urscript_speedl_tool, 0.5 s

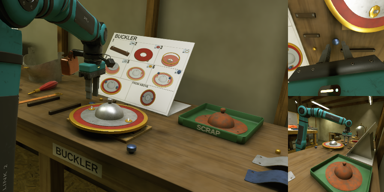R -173 290 973, 0 100 0, -36 0 -93, 35. Camera 342, 2 28 96, 100 -7 0

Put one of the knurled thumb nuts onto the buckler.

speedl(in_tool([0.001, -0.001, 0.062, 0.00, 0.00, 0.00]), a=5)
rq_move(174)
